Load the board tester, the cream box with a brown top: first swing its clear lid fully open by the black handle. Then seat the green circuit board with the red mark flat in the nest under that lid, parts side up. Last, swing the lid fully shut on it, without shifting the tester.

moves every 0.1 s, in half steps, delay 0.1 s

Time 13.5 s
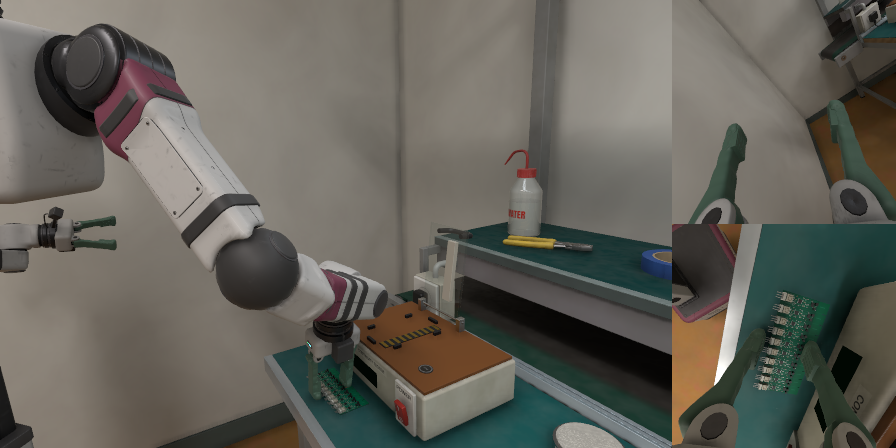C513 R490610411491598519587499549046e477531350 L345554511587511548540540418100e298537426

hold
R502484500
R498462498500502500500
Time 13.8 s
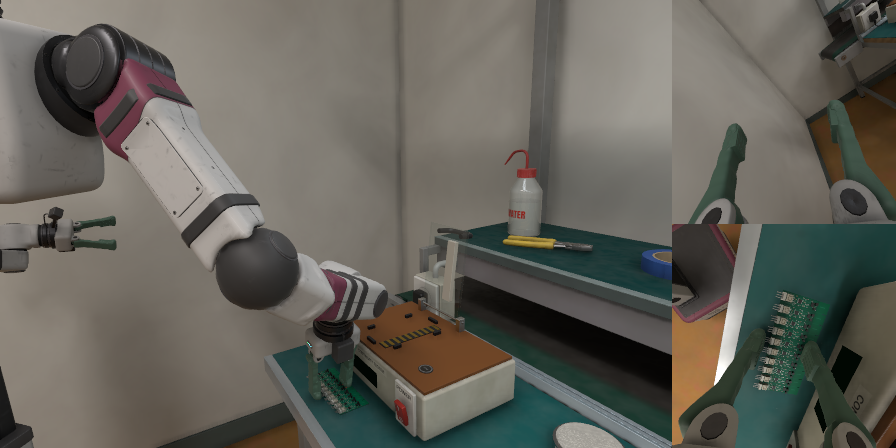C513 R490610411491598519587498549046e477531350 L345554511587511548540540418100e298537426

R494436497500510500500
R492416497500518500500
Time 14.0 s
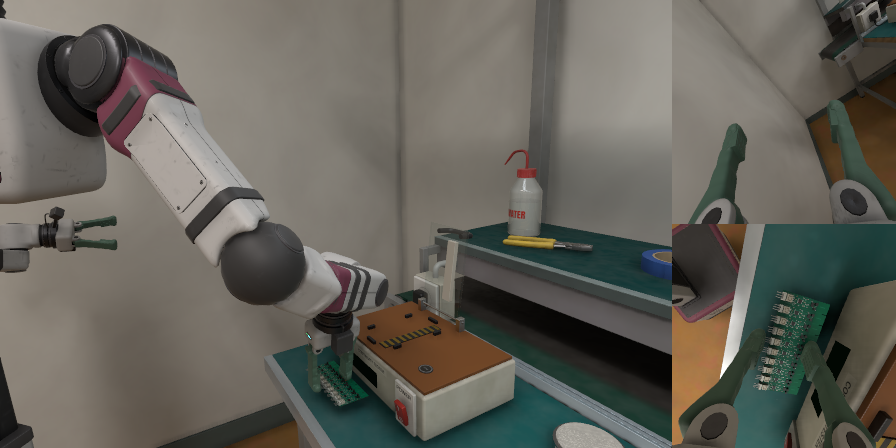C513 R490604411491598519588498548046e478529348 L345554511587511548540540418100e298537426

R493404495500526500500
R496404497500532500500
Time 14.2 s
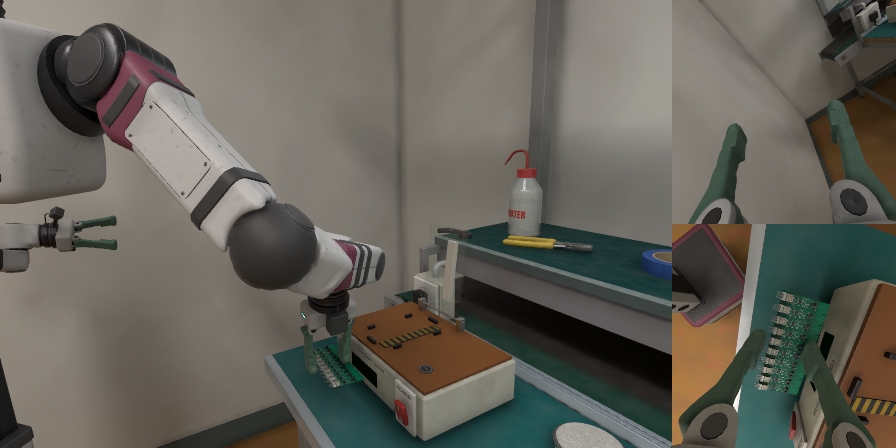C513 R489594410493598520591498541046e482523345 L345554511587511547540540418100e298537426

R506428503500534502500
R515454507500536502500
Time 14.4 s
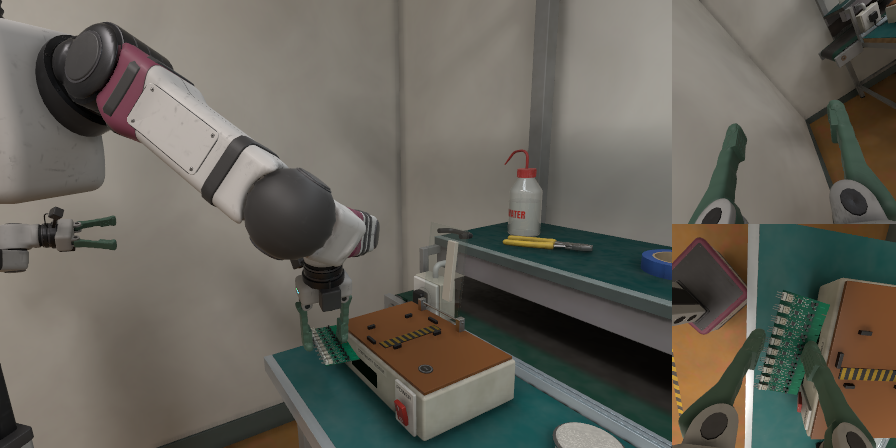C513 R489584410496598521596498529046e487515342 L345554511587511547540540418100e298537426

R525476510500538502500
R530492513500538500500
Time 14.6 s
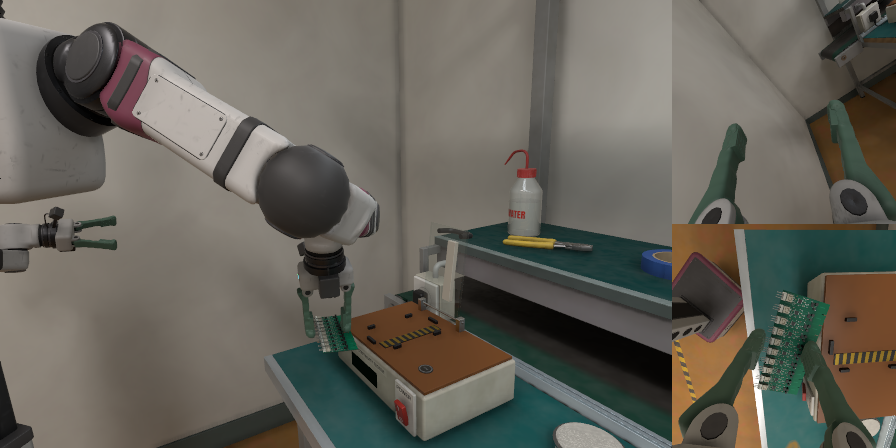C513 R491580411498598521599498515046e491510342 L345554511587511548540540418100e298537426

R534498514500536500500
R534498514500536500500
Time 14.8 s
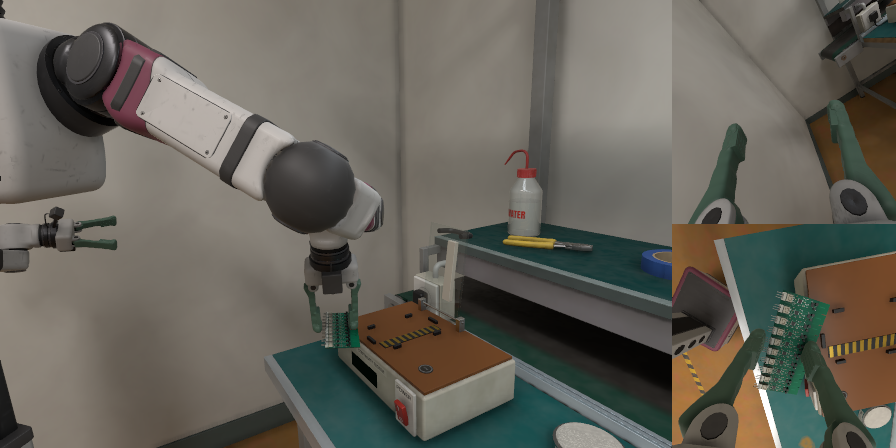C513 R495580412501598521600499500046e492509343 L345554511587511548540540418100e298537426

R532500514500536500500
R532500515500536498500
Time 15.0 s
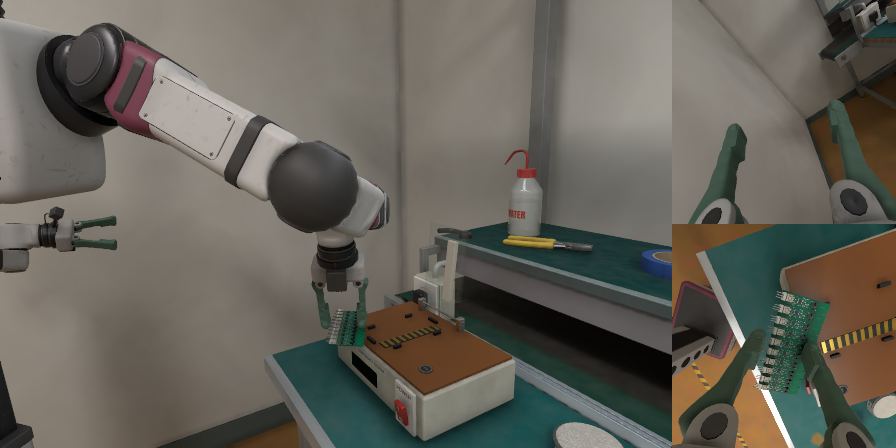C513 R499580414504598520599499487046e493509345 L345554511587511548540540418100e298537426

R532498515500536498500
R532498514500536500500
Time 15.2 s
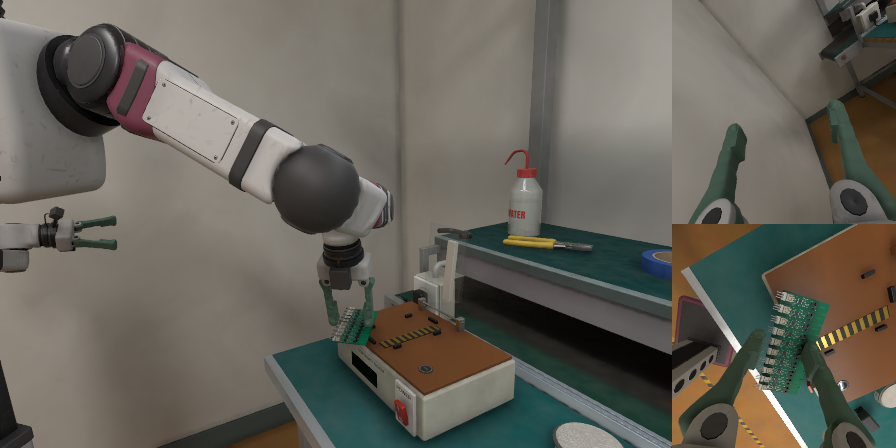C513 R502580416507598520596498473046e493510347 L345554511587511548540540418100e298537426

R534498514500536500500
R534498514500536498500
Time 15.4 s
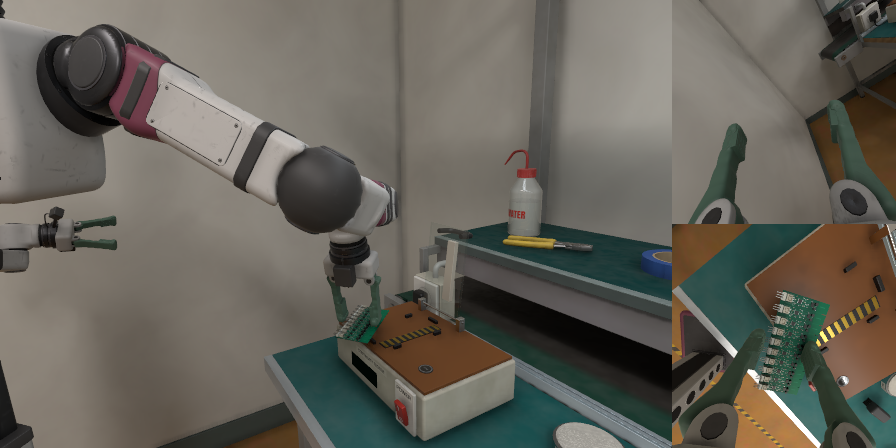C513 R506580417509598518591499460046e494511349 L345554511587511548540540418100e298537426

R532498513500536498500
R532498514500536500500
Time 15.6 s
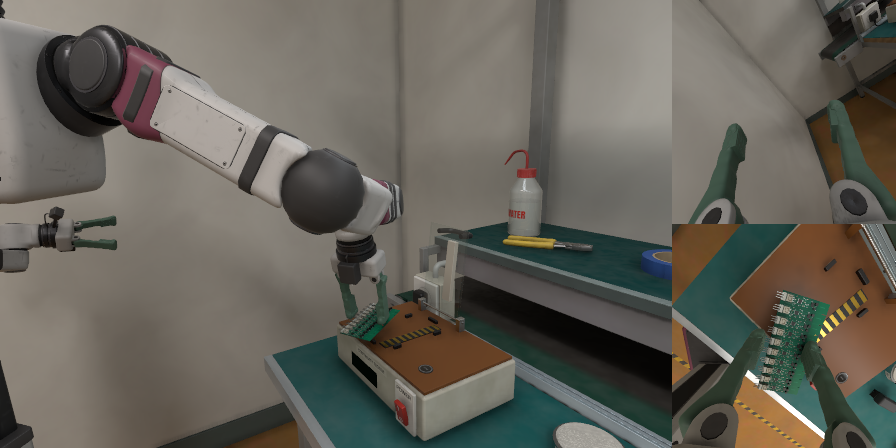C513 R510579419512598517585498447046e495511351 L345554511587511548540540418100e298537426

R533498512500536500500
R532498513500538500500
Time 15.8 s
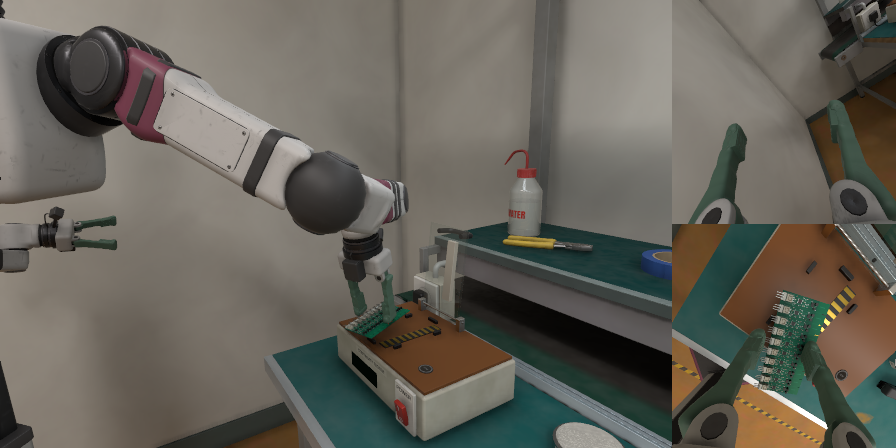C513 R513579420514598515577499436046e495512354 L345554511587511548540540418100e298537426

R532498514500536498500
R532500513500536498500
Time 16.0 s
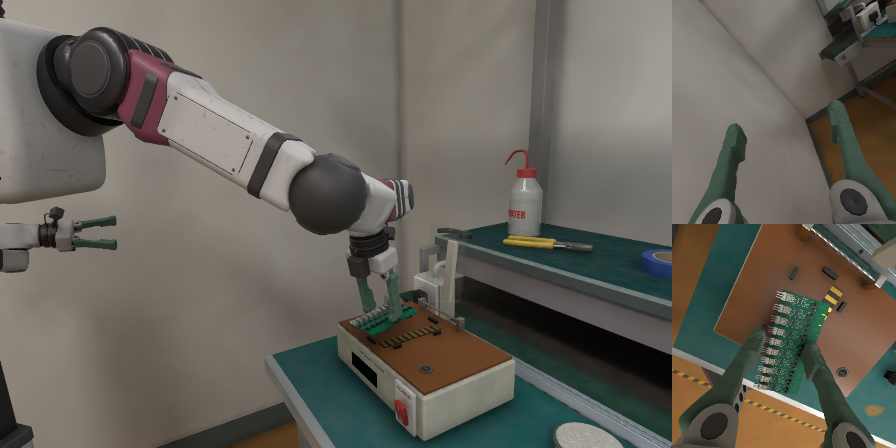C513 R517579422516598513566499425046e496513357 L345554511587511548540540418100e298537426

R530502513500534500500
R530506513500530500500
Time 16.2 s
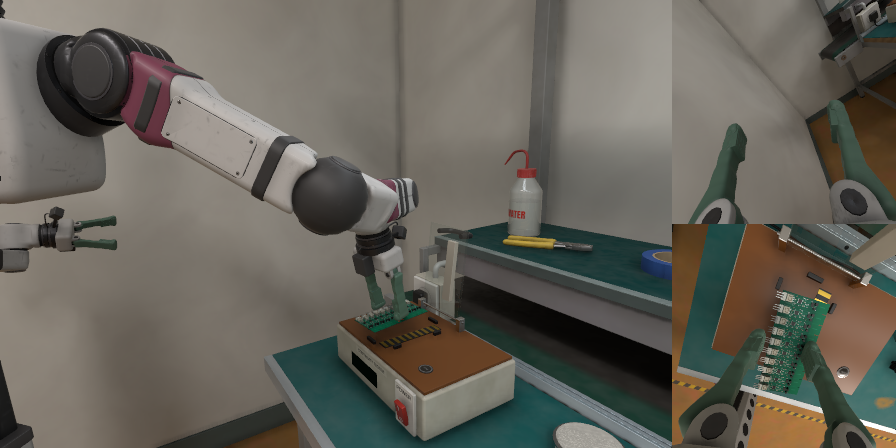C513 R521579423518598510556499417046e496514360 L345554511587511548540540418100e298537426

R527518511500518500500
R521526510500506498500
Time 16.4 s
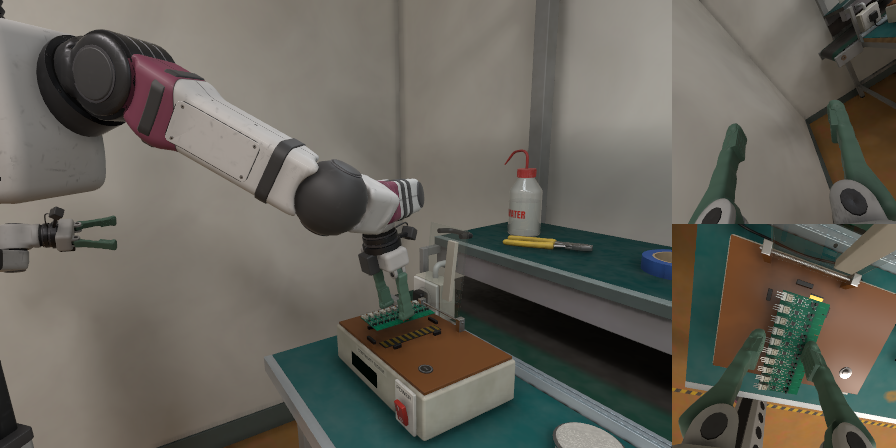C513 R524580425519598508547499412046e496515363 L345554511587511548540540418100e298537426

R511518506
hold
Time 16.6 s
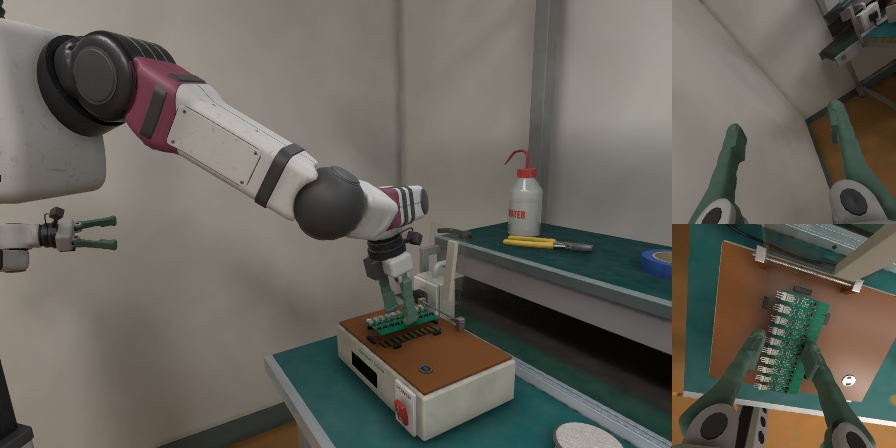C513 R526583426519598508546498411046e496517366 L345554511587511548540540418100e298537426

R500498500
hold
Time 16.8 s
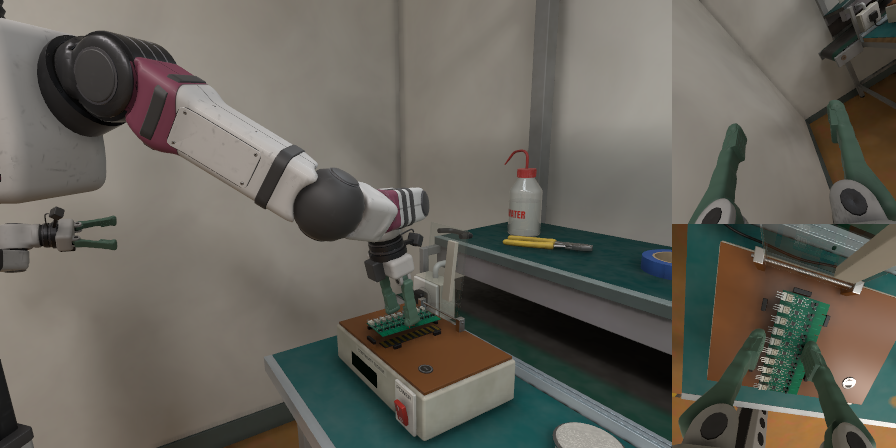C513 R526584426519598508546498411046e495517366 L345554511587511548540540418100e298537426

hold
hold
R500508502500498500500
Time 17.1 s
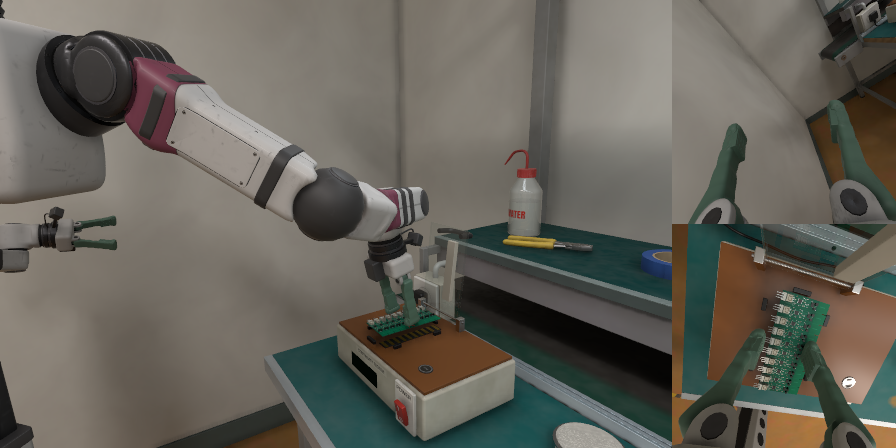C513 R526583426519598508546498411046e495517366 L345554511587511548540540418100e298537426

R500514502500496500500
R500516502500496500500
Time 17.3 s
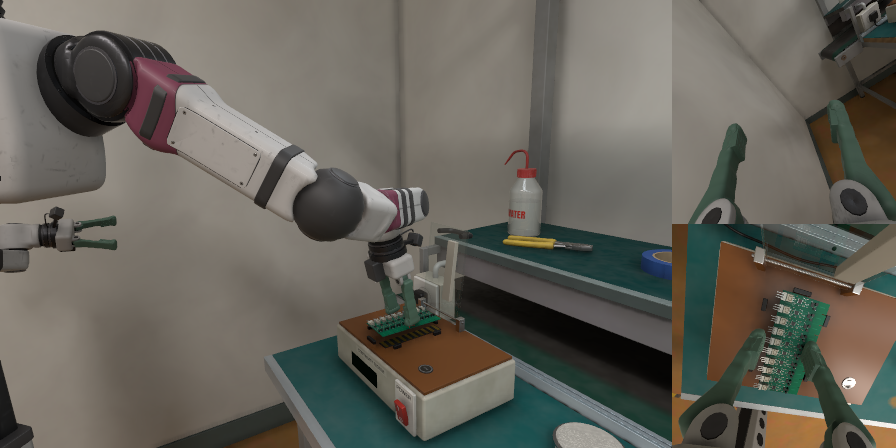C513 R526584426519598508546498411046e495518366 L345554511587511548540540418100e298537426

R502516502500496500500
R502514500
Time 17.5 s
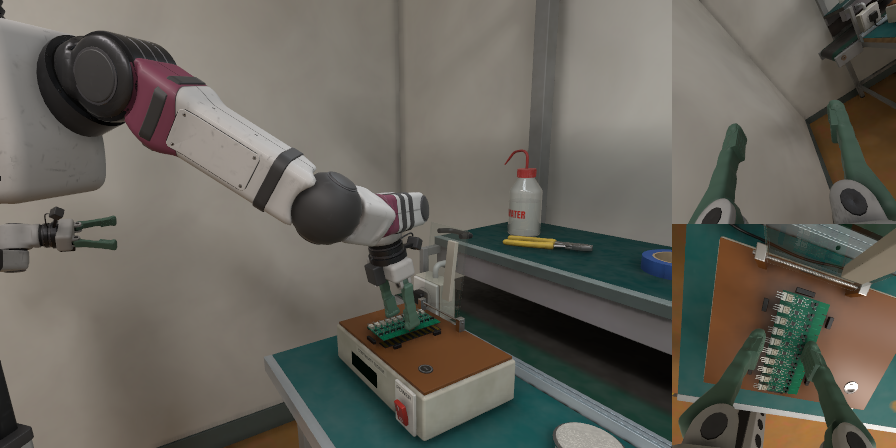C513 R526586426519598509548498412046e495519367 L345554511587511548540540418100e298537426

R500512500500500500505
R498508500
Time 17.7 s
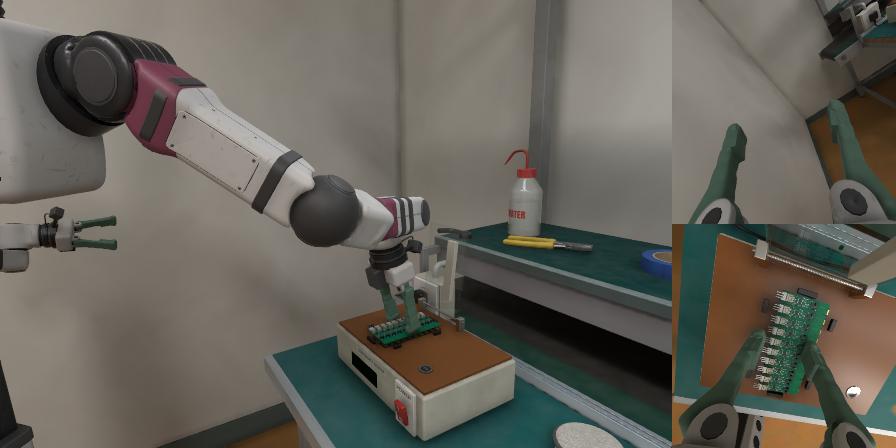C513 R526588426519598509549498413046e494520367 L345554511587511548540540418100e298537426

hold
hold
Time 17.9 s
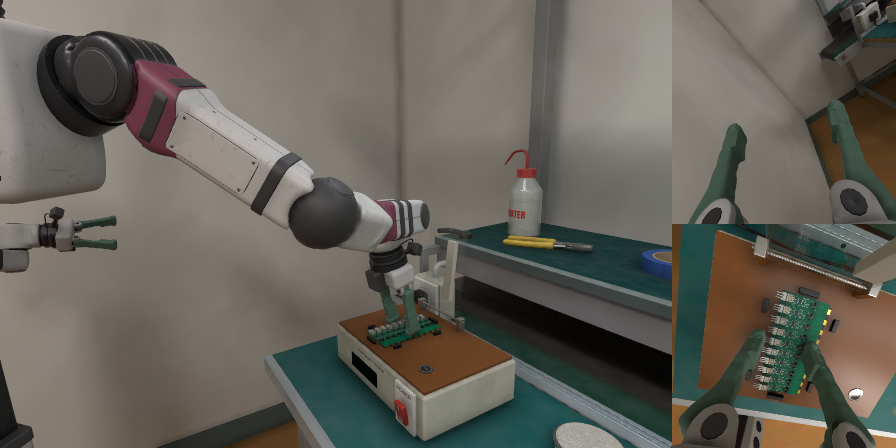C513 R526589426519598509549498413046e494520368 L345554511587511548540540418100e298537426

hold
hold
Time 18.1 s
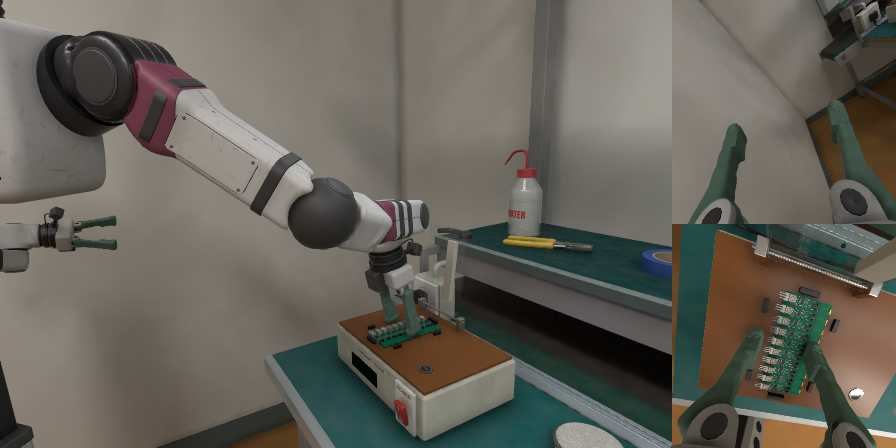C513 R526589426519598509548498413051e494520368 L345554511587511548540540418100e298537426

R502478500500500500540
R504452501500500498500
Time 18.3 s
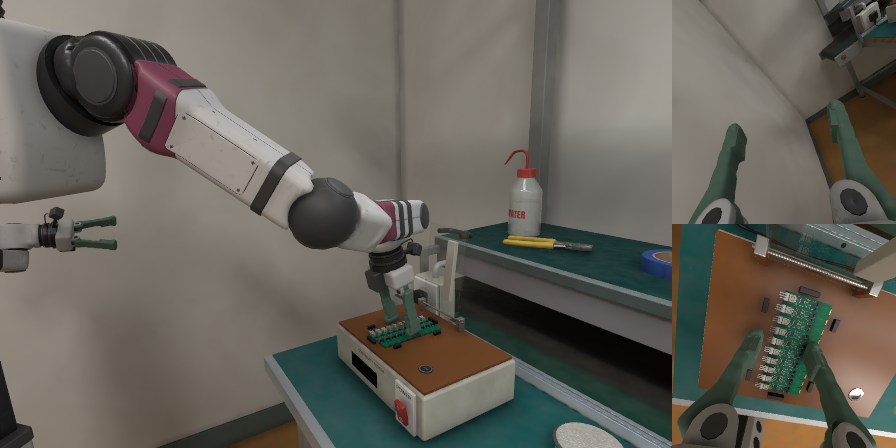C513 R526589426519598509548498413051e494520368 L345554511587511548540540418100e298537426

R510424502503500494500
R517404505506502491500
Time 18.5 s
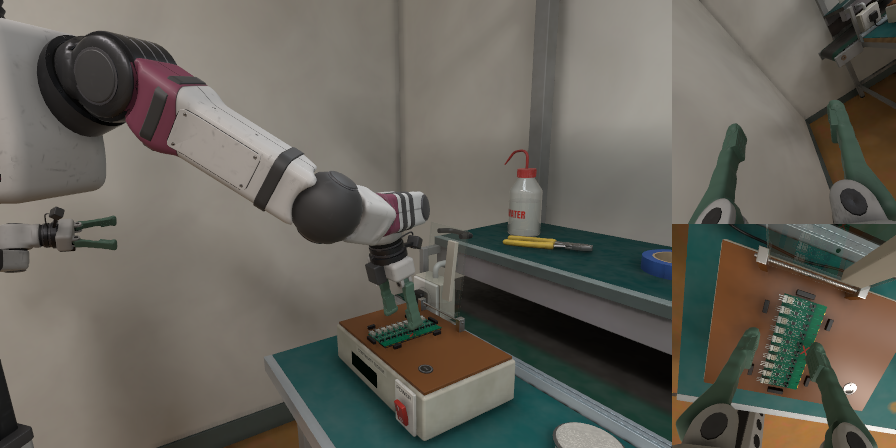C513 R527583426520598509548498413063e495517366 L345554511587511548540540418100e298537426

R523396506508502489500
R525396506508500489500
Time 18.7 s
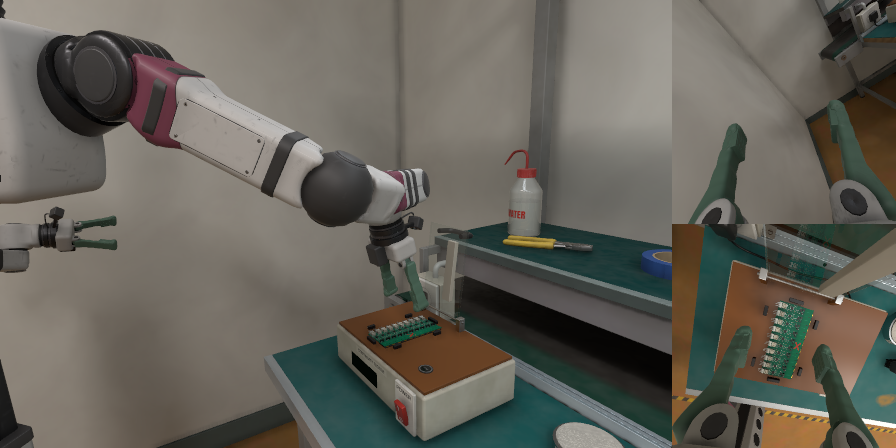C513 R528573427523597511548498412081e499511364 L345554511587511547540540418100e298537426

R525394508508500489500
R527396509508502489500
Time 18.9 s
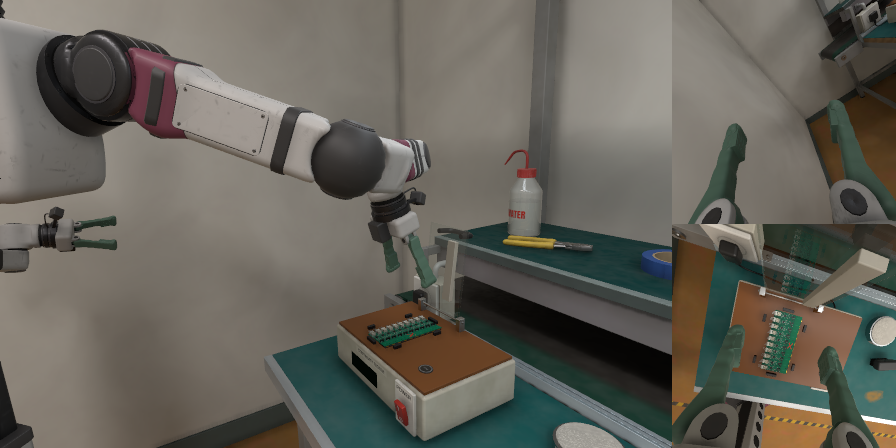C513 R531561427528595514548499412091e503502362 L345554511587511547540540418100e298537426

R540404515506502489500
R555416523506502489500
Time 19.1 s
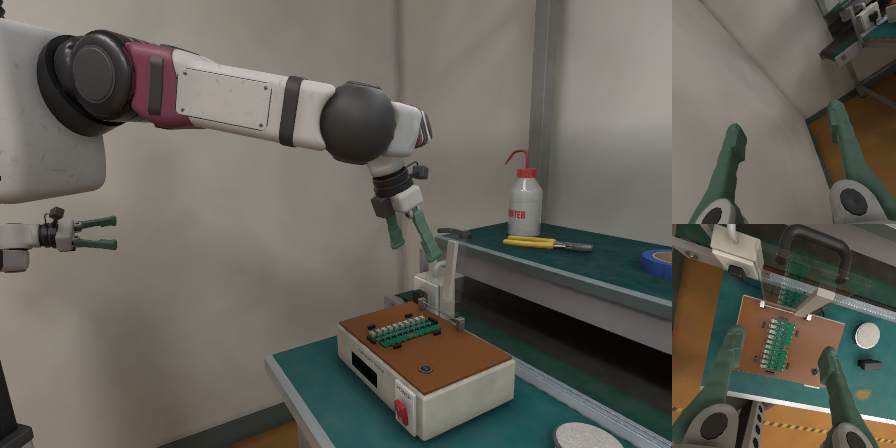C513 R534550428532593516547499412091e505492361 L345554511587511547540540418100e298537426

R575448537508502489500
R588482543506502491500
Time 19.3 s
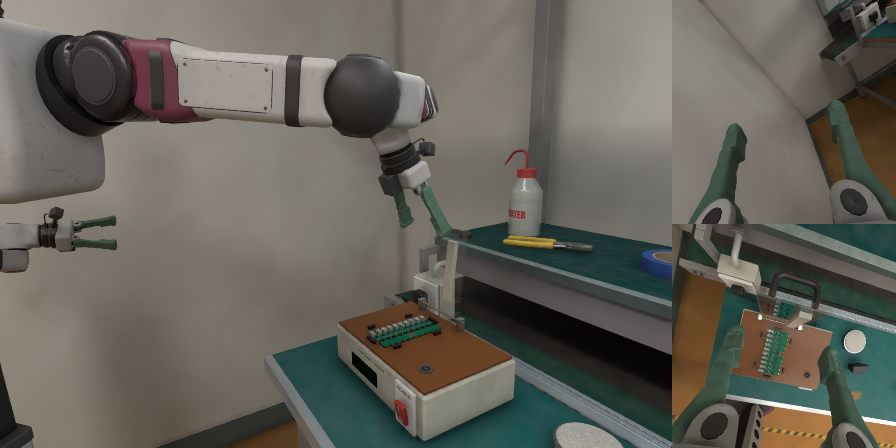C513 R540540431536592518546499411091e507487363 L345554511587511548540540418100e298537426

R575500537503500494500
R550506527503500494500
